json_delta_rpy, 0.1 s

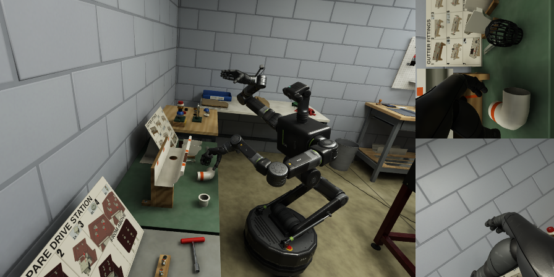R 452 -295 567, 94 30 -16, 34 -87 35, 96, tips 15 -12 123, 21 106 124, 4 106 125, -13 107 122, -28 104 102. L 619 -77 84, 56 32 -76, -50 87 0, 71, tips 15 -4 124, 24 -90 126, 7 -90 125, -10 -40 66, -22 -39 60. Base. Camera 1085 1005 772, -35 -85 -40, -94 34 9

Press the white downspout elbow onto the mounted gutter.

{}
